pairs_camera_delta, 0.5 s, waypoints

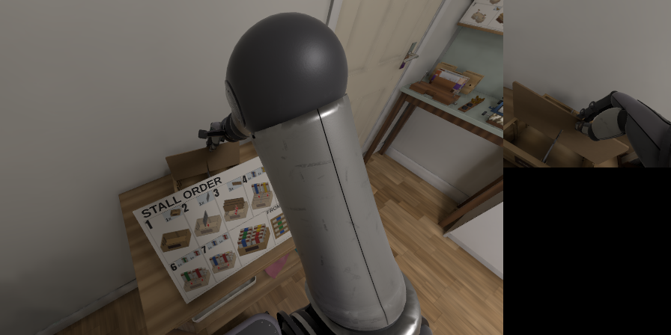R -121 -61 615, -40 64 65, -28 -76 58, 0, tips 13 33 104, 21 44 106, 6 45 105, -8 36 47. Base. Head -29 49. Camera 649, 0 -66 -75

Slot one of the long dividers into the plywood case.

position x=+0 y=+15 z=+18 rotation rx=-0.7 ry=-0.3 rz=+1.1 thumb thumb_x=+3 thumb_y=+9 thumb_z=-3 index index_x=-2 index_y=-6 index_z=-2 middle middle_x=-1 middle_y=-3 middle_z=-1 ring ring_x=+0 ring_y=+0 ring_z=+0 | base forward=+0 left=+0 turn_left=+0.0
